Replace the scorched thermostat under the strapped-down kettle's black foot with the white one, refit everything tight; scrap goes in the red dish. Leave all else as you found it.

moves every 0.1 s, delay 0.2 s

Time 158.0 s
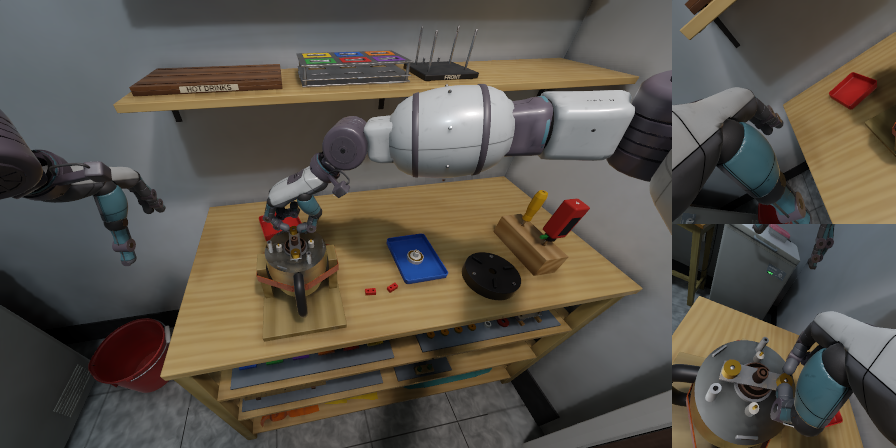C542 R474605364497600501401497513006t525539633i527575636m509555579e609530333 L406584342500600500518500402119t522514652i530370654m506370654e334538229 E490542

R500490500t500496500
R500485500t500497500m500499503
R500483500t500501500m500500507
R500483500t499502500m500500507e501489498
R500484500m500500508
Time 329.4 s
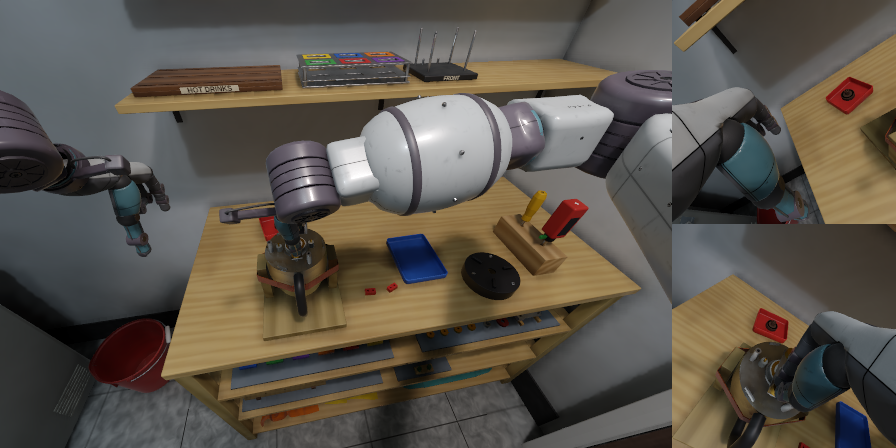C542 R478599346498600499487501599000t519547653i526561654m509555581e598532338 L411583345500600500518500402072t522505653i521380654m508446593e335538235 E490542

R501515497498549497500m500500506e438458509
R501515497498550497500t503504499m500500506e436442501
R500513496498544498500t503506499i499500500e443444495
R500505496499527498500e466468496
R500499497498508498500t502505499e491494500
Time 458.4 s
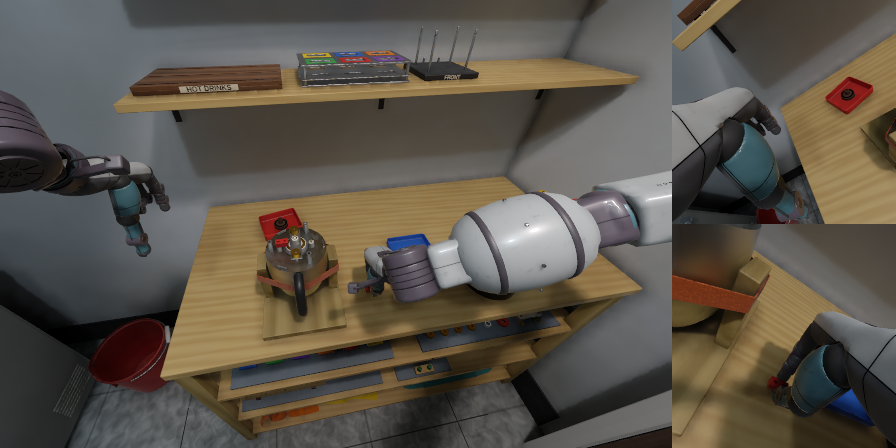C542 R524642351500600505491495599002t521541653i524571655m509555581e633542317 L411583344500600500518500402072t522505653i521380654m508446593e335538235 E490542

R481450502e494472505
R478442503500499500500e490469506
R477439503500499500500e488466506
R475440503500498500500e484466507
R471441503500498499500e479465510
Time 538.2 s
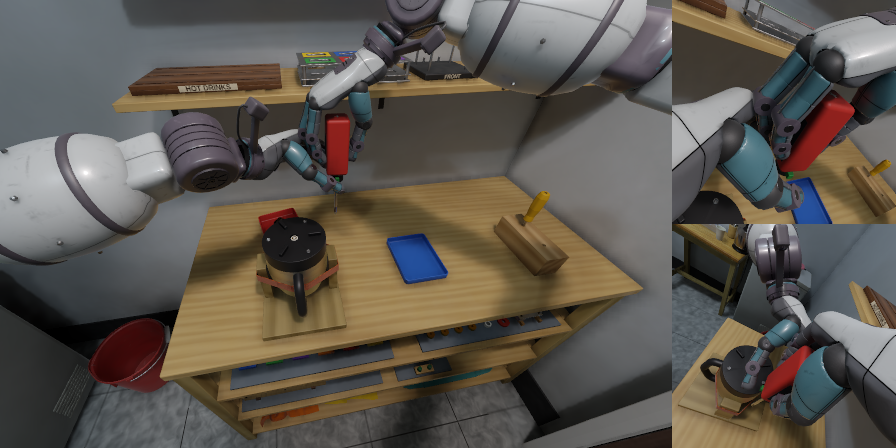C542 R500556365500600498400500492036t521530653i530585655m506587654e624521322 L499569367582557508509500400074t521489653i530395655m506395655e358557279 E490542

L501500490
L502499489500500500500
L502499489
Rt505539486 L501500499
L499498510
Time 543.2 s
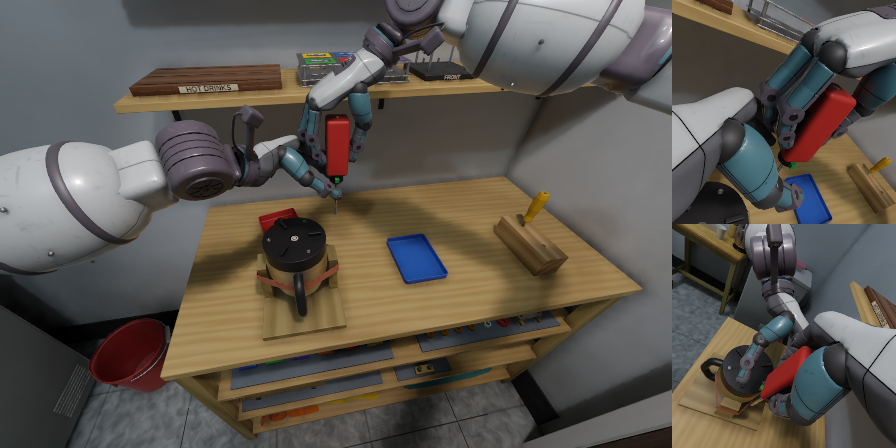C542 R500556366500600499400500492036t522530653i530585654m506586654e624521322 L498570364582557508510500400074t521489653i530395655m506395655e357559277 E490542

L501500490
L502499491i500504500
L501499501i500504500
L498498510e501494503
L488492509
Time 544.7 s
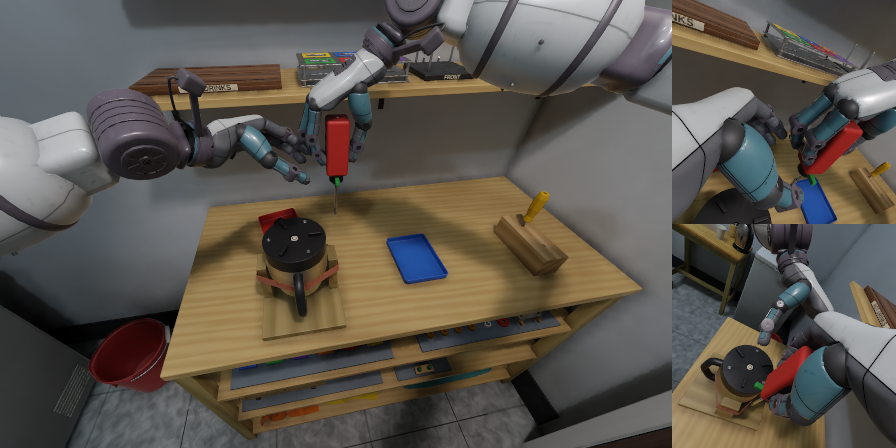C542 R500556366500600499400500492036t522530653i530585654m506586654e624521322 L483560362582557508510500400074t521489653i530395654m506395655e348551266 E490542

R523495502500506500500e519498485 L472508493499499511500e488484483
R541499503501511500500e532500474 L459510489498498516500e486481476
R552505503501515500500e540505466 L453513486497498520500e486481474
R560511504500517500500e543510459 L447515485497499522500e486482472
R562514504500518500500e542511459 L445517486497499523500e488484473
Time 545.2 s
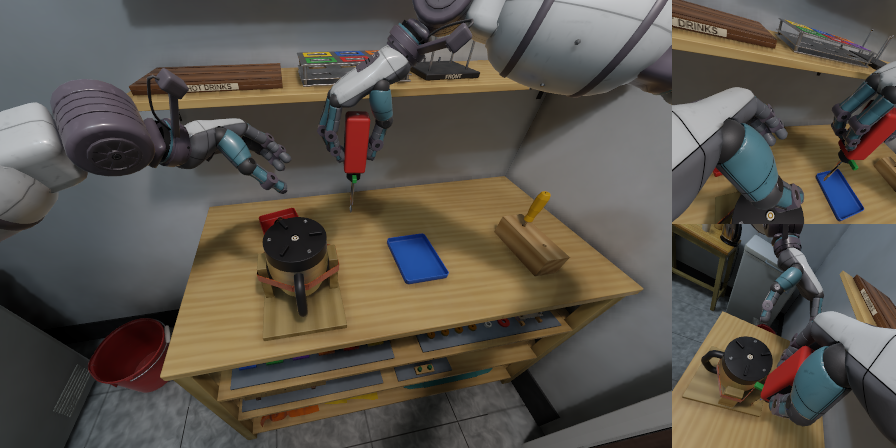C542 R512556367500600500400500504036t522530653i530585654m506586654e631521316 L470564359571570508512500401074t521489653i530395654m506395655e345546260 E490542

R561512506500518499500e539511457 L444517487496499523500
R560512506500518499500e534511458 L444518487496498523500
R560512505500517499500e531511458 L444519486496498524500
R561512505500517499500e528511458 L445518486497498524500
R561511505500518499500e525510459 L447517487497499523500
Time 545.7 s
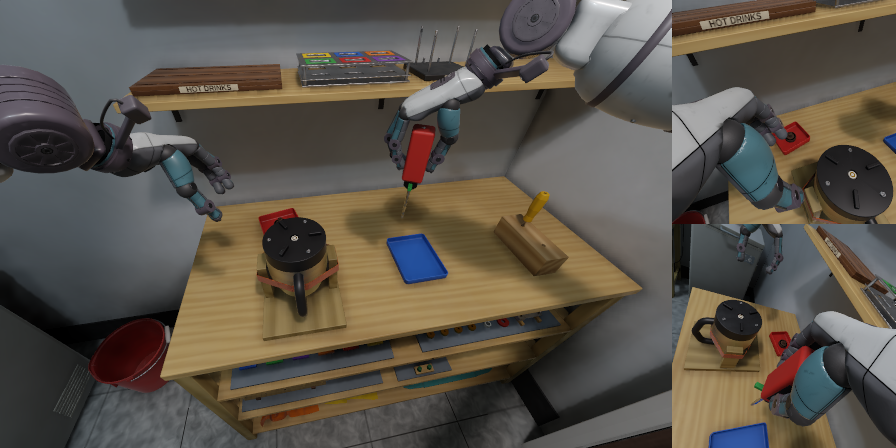C542 R543563370500600499406500535036t522530653i530585654m506586654e652527295 L440574352539592505515499401074t521489653i530395654m506395655e338539246 E490542

R561512505500518499500 L450516488497499521500
R561511505500518499500 L459514490497499517500
R561510506501518499500 L471511493498499513500
R561509506501518499500 L484506497499499508500
R562509505500517499500 L495503499
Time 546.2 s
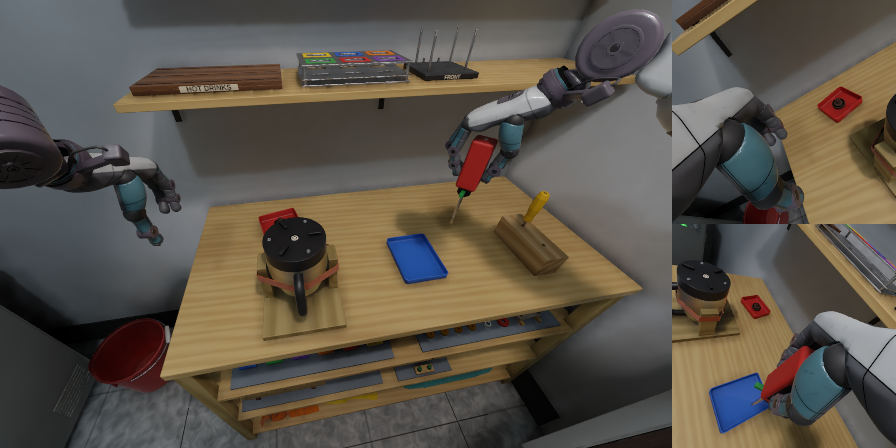C542 R575569373500600499423501563036t522530653i530585654m506586654e665533274 L414582345505600501518500402074t521489653i530395654m506395655e335537236 E490542

R562508505500517499500
R562508506500518499500
R561508506501518499500
R561508505501518499500
R561508505501518499500
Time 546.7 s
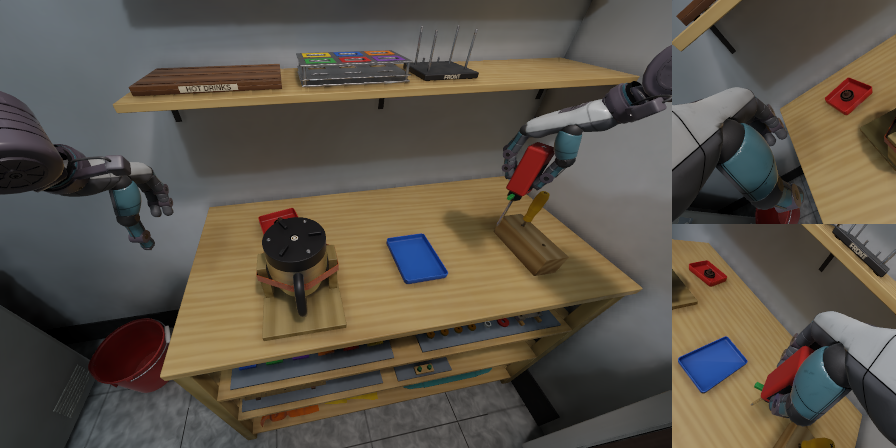C542 R608574376500600499447501584036t522530653i530585654m506586654e671537257 L411583344500600501518500402074t521489653i530395654m506395655e335537235 E490542

R561508505500518499500
R561509506500518499500e503506486 Le500500499
R556510506501516499500
R542517504501512499500
R524525502500507499500
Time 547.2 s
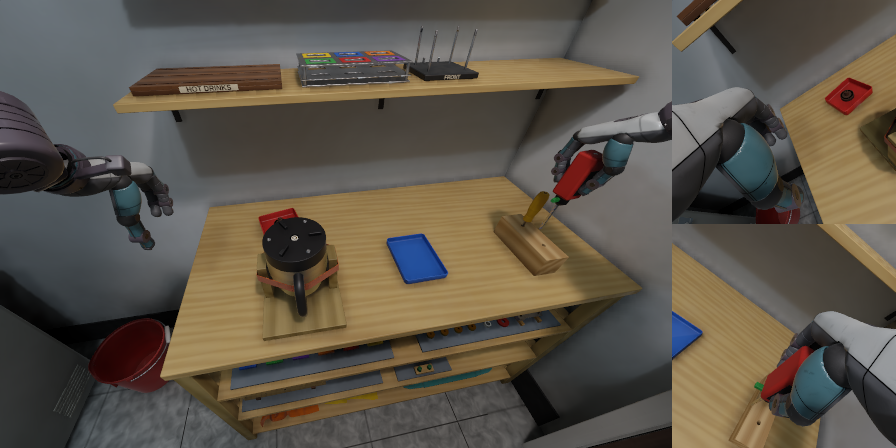C542 R639580379500600499476501597036t522530653i530585654m506586654e674540247 L411583345500600501518501402074t521489653i530395654m506395655e335537235 E490542

R508527501500503499500
R501523501
R498514500
hold
hold
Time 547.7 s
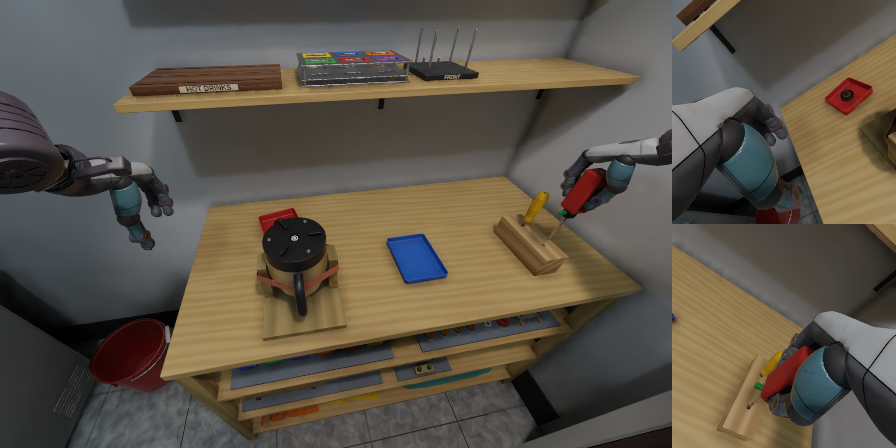C542 R648592380501600499485501599036t522530653i530585654m506586654e674541244 L411583344500600500518500402074t521489653i530395654m506395655e335537235 E490542

R500498499
hold
R500499500
R499499500
R499498500 L500500501
hold
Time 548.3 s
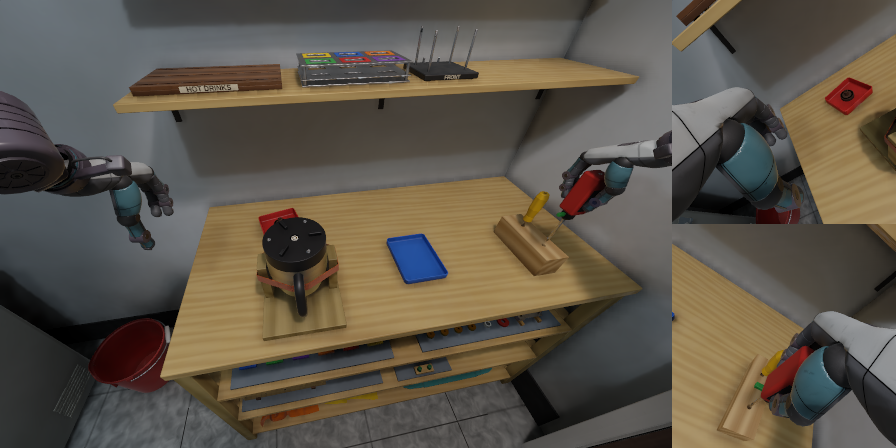C542 R648592380501600500485500599036t522530653i530585654m506586654e674541243 L411583345500600501518500402074t521489653i530395654m506395655e335537235 E490542

hold
hold
R502507501
R503515501
R503518501
R501513501
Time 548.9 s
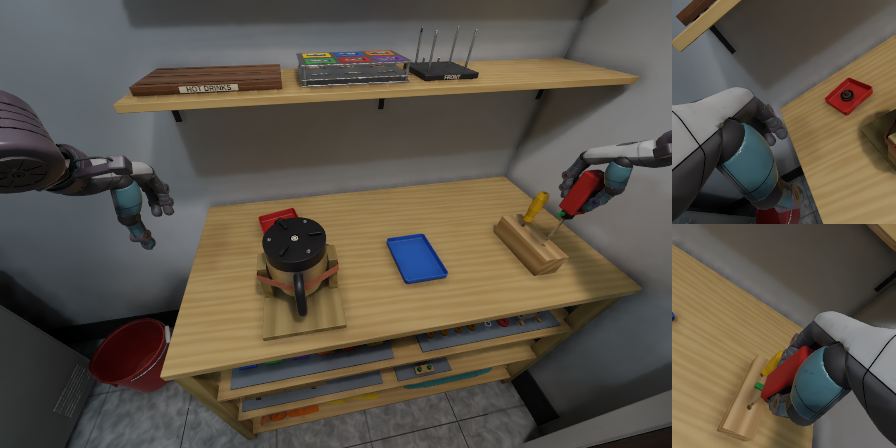C542 R648593381501600500485500599036t522530653i530585654m506586654e674541244 L412583345500600501518500402074t521489653i530395654m506395655e335537235 E490542

R500507500
hold
hold
hold
hold
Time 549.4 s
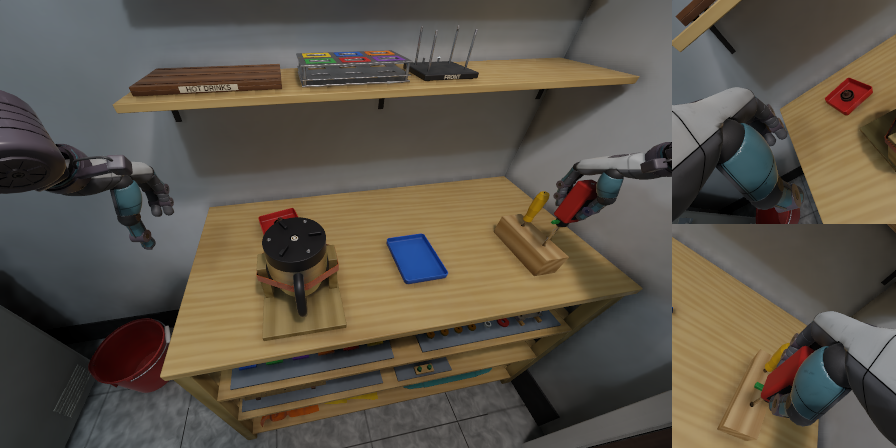C542 R649599381501600500485500599036t522530653i530585654m506586654e674541244 L411583345500600500518500402074t521489653i530395654m506395655e335537235 E490542

R500510500
R500520500
R500526499
R500524500
R500520499
R499514499
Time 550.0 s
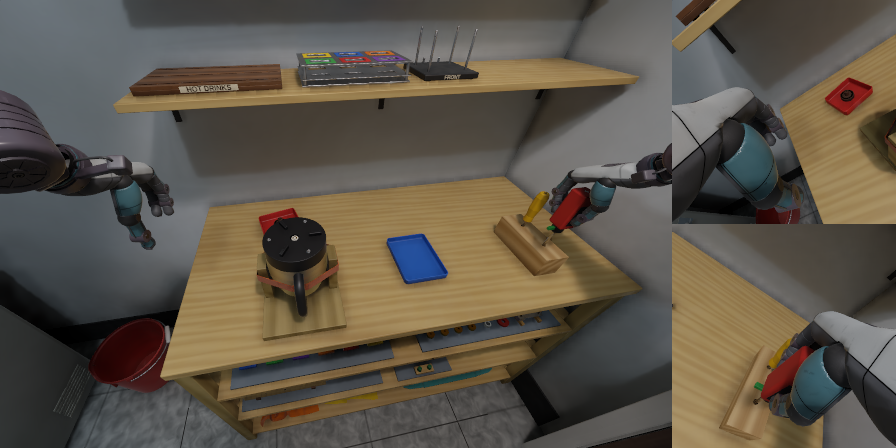C542 R649606381501600500485500599036t522530653i530585654m506586654e674541244 L411583345500600500518500402074t521489653i530395654m506395655e335537235 E490542

R499506500
hold
hold
hold
hold
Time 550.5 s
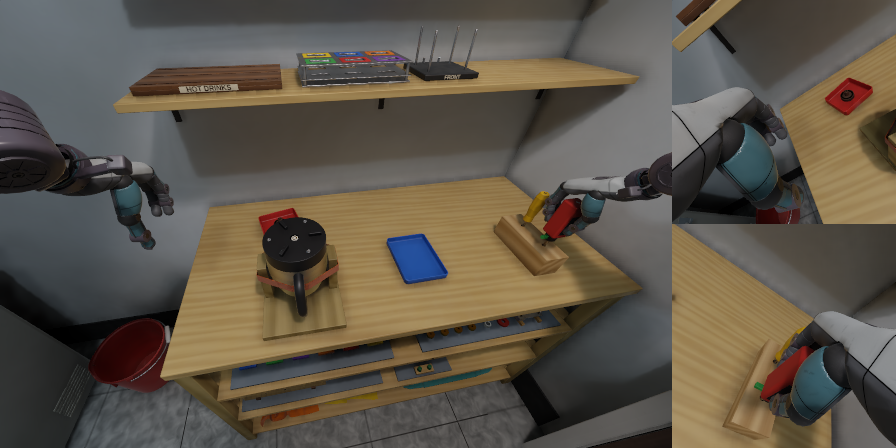C542 R649613381501600500485500599036t522530653i530585654m506586654e674541245 L411583345500600501518500402074t521489653i530395654m506395655e335537235 E490542

R500500499t502531491i499481495m501490497
Rt501511498i499494499m500497499
Rt500499500i500501500m499500500
R500499500m500501500
hold
Rt500500499i501500500m500501500
Rt500498500i500502500m500503500
Rt500493500i500507500m500507500
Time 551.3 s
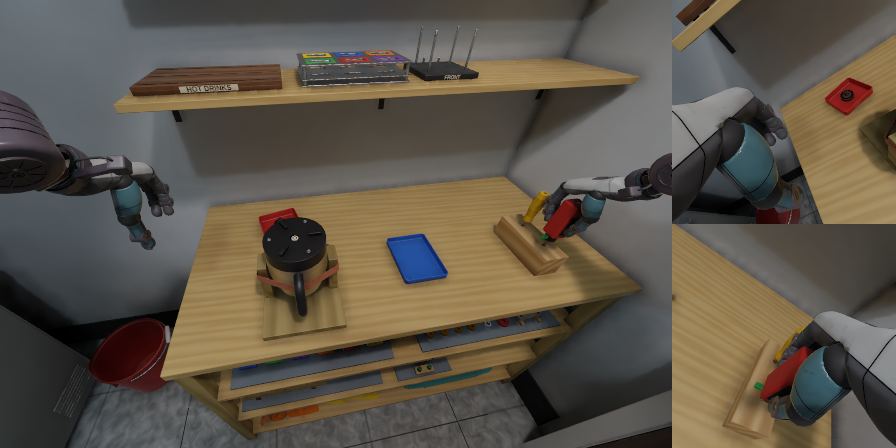C542 R649613381501600500485500599040t522527653i530587655m506588654e674541245 L411584345500600500518500402074t521489653i530395654m506395655e335537235 E490542

Rt500491500i499510500m500508500
Rt500494500i499506500m500505500
Rt500499500m500501500
Ri500499500
hold
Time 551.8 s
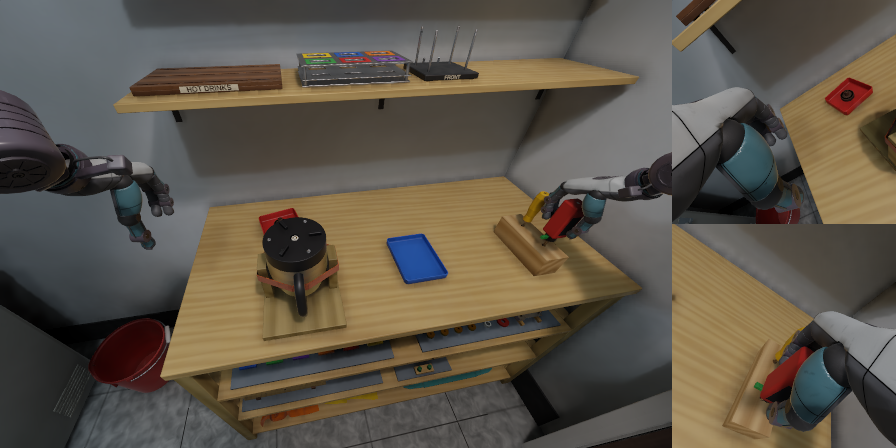C542 R649612381501600500485500599056t522520653i530596655m506596655e674541245 L411583345500600501518500402074t521489653i530395654m506395655e335537235 E490542

hold
R500486500
R500470500e500502496
R499456500e499501496
R499453500e499500498
R500456500e499498500 L500499500
R501469500e499499502
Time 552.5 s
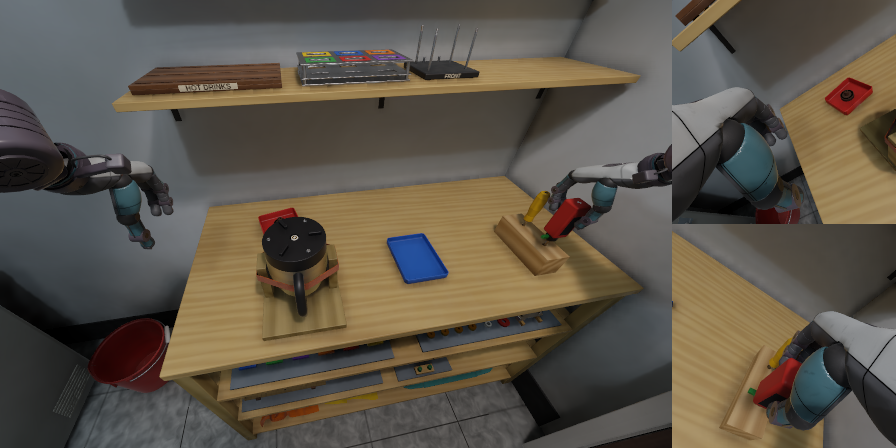C542 R649602381501600500485500599055t522521653i530595655m506596654e674541244 L412583344500600500518500402074t521489653i530395654m506395655e335537235 E490542

R501482501e500500501
hold
hold
hold
R498489499t500498500i500502500m500502500
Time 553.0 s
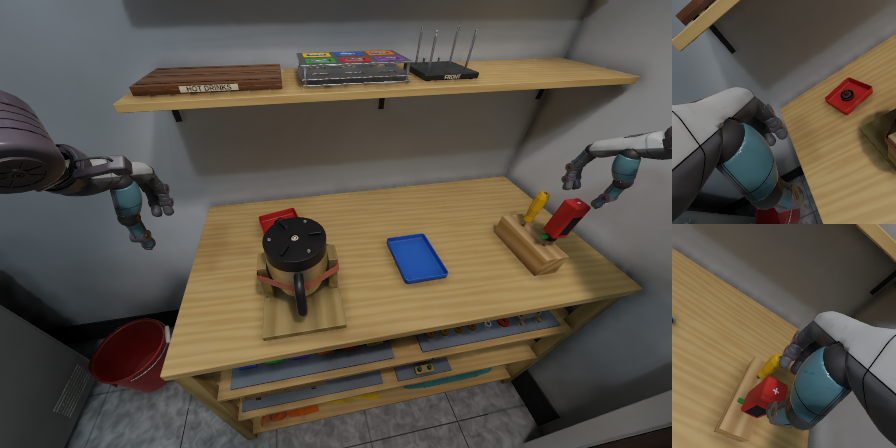C542 R649588381501600500485500599055t522521653i530595655m506596654e674541244 L412583345500600500518500402074t521489653i530395654m506395655e335537235 E490542

R495478497t500495500i500505500m500505500
R482477491t500491500i500509500m500508500
R468484484t500489500i500510500m500510500
R460490480t500488500i500511500m500511500
R458493479t500490500i500510500m500510500
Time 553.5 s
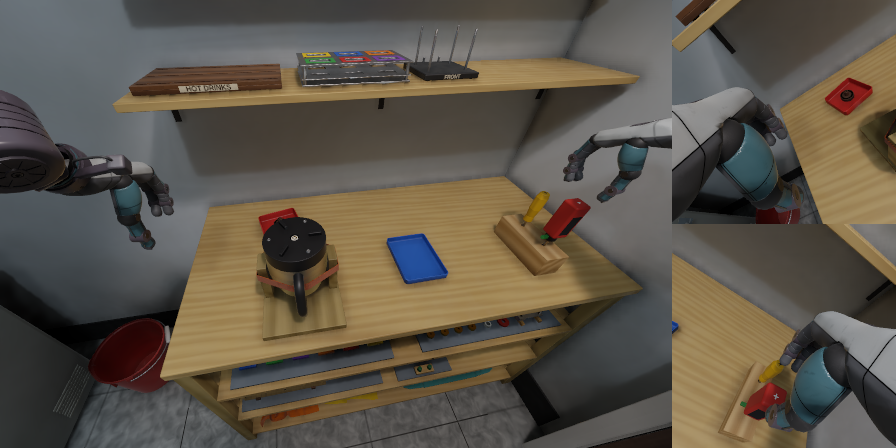C542 R644581378501600500485500599067t522515653i530602655m506602655e674540243 L412583345500600500518500402074t521489653i530395654m506395655e335537235 E490542

R458495479e502503494
R461495481e501503497
R468496484e501502498
R477497488e501499499
R487499493
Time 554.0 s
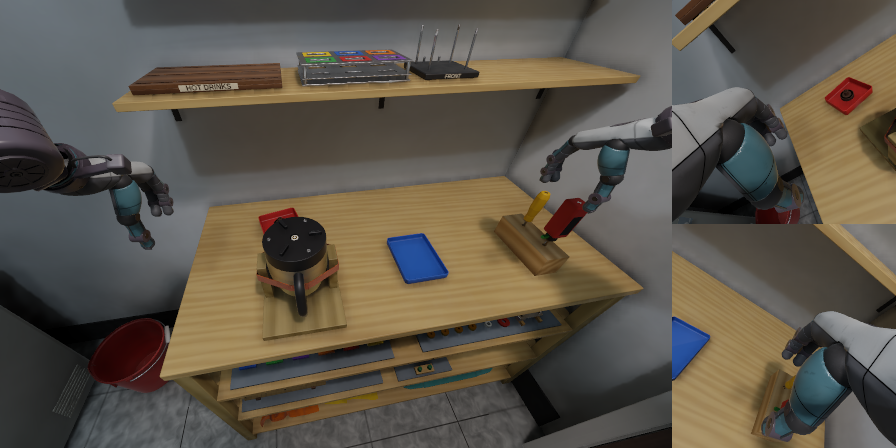C542 R623577368502600500485500599090t521503653i530613655m506613655e675541240 L412583345500600500518500402074t521489653i530395654m506395655e335537235 E490542

hold
hold
hold
hold
hold
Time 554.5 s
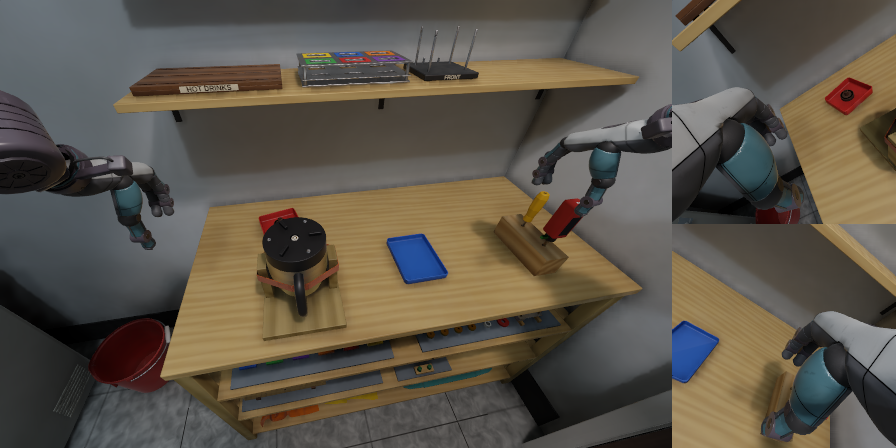C542 R619577365501600500485500599090t521503653i530613655m506613655e675541239 L412584345500600500518500402074t521489653i530395654m506395655e335538235 E490542

hold
hold
hold
hold
hold
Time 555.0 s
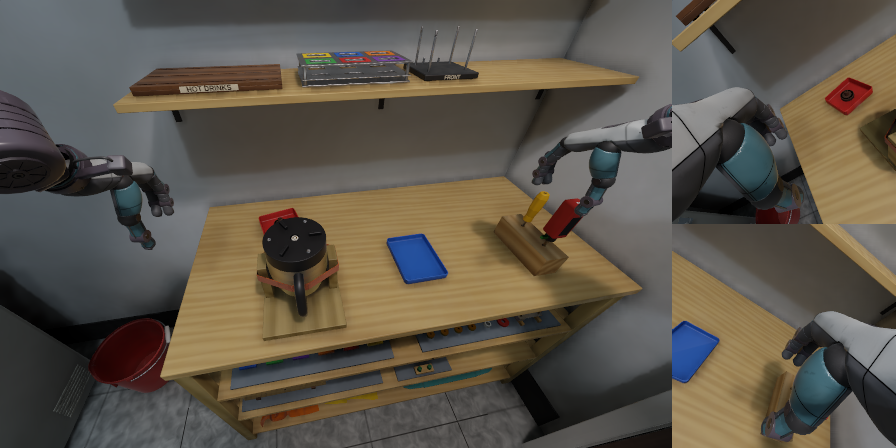C542 R619577365501600500485500599090t521503653i530613655m506613655e675541239 L412584345500600501518500402074t521489653i530395654m506395655e335538235 E490542

hold
hold
hold
hold
hold
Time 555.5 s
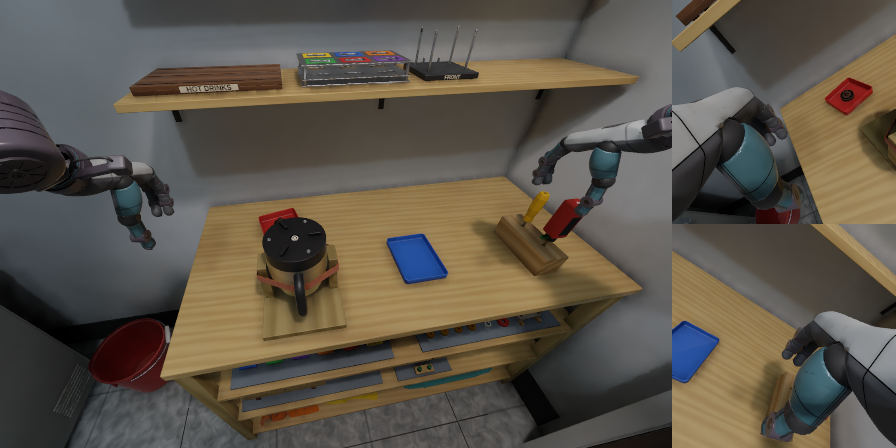C542 R619577365501600500485500599090t521503653i530613655m506613655e675541239 L412584345500600501518500402074t521489653i530395654m506395655e335538235 E490542

done
